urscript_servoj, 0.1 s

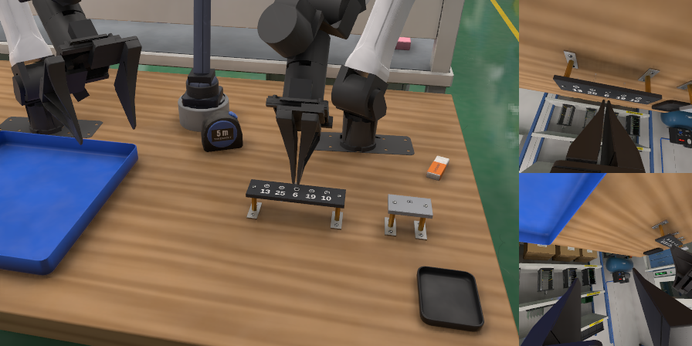R joints 45 -25 134 18 92 -1, 296 -72 136, 58 54 -61, -70 71 -3, 75. L joints 35 -33 148 26 110 23, 284 196 67, 69 -6 -73, 9 100 0, 4. Camera 892 211 469, -83 -9 -55, -11 99 0
servoj([0.7863, -0.4296, 2.3428, 0.3112, 1.5987, -0.0180]) # right
rq_move(0) # right
servoj([0.6094, -0.5792, 2.5808, 0.4531, 1.9241, 0.3947]) # left
rq_move(242) # left

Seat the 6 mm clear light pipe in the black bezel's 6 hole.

servoj([0.6292, -0.6278, 2.6209, 0.4268, 1.9467, 0.4009]) # left
rq_move(244) # left
